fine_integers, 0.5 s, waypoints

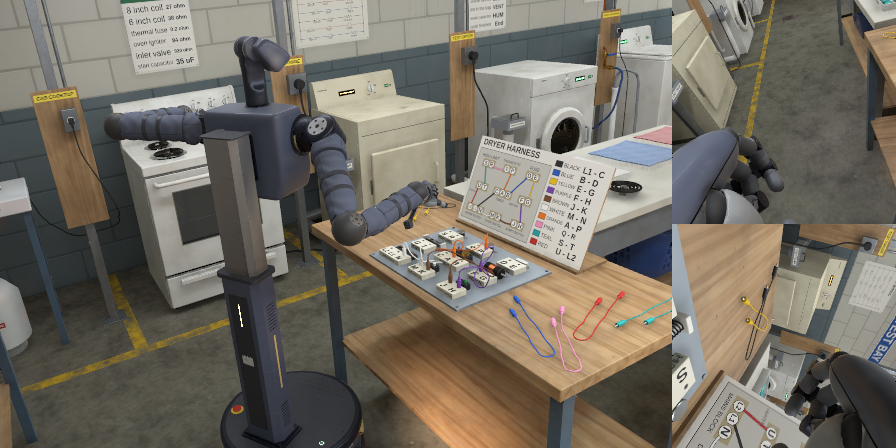R 373 -461 157, 76 -46 -46, 51 86 -1, 14, tips 17 27 106, 17 67 108, 7 44 74, -10 40 66, -21 39 60. L 318 433 271, -6 -33 -94, -99 17 0, 13, tips 17 -27 106, 18 -67 108, 6 -44 74, -10 -40 66, -21 -39 60. Base. Camera -1333 -1183 865, 77 52 -38, 53 -84 -8
37349,-46087,15694,5322,19926,-3440,1363,1675,2695,10612,1716,6732,10795,666,4385,7377,-1005,4023,6608,-2145,3879,5954,31827,43302,27127,18441,-21855,3210,1345,1717,-2678,10635,1759,-6683,10798,630,-4363,7448,-1011,-3973,6580,-2148,-3912,5975,0,0,0

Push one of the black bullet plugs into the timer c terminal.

37337,-46066,15723,5342,19895,-3381,1459,1627,2624,10646,1732,6753,10761,666,4399,7332,-1009,3994,6540,-2132,3884,5970,31801,43293,27133,18440,-21859,3204,1329,1713,-2715,10527,1757,-6696,10804,626,-4369,7415,-1016,-3979,6490,-2074,-3911,5925,127,15,2409
